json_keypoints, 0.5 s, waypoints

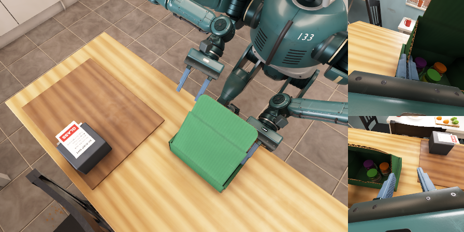R 488 -109 170, 84 9 -53, 25 -94 24, 52. L 529 129 95, 98 0 -21, 1 -100 3, 2. Base. Camera 786 123 741, -32 -33 -89, -66 75 -4
{"right": {"points": [386.9, -119.7, 233.8, 479.4, -75.7, 161.6, 497.2, -143.2, 179.2]}, "left": {"points": [411.6, 128.8, 120.5, 529.0, 118.3, 95.5, 528.7, 140.5, 94.8]}, "base": [0.0, 0.0, 0.000]}

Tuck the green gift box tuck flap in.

{"right": {"points": [421.7, -143.8, 279.1, 490.8, -100.5, 184.0, 527.6, -155.1, 213.1]}, "left": {"points": [412.5, 129.4, 119.6, 529.4, 120.0, 92.3, 529.1, 140.3, 91.6]}, "base": [-0.2, -0.1, 0.000]}
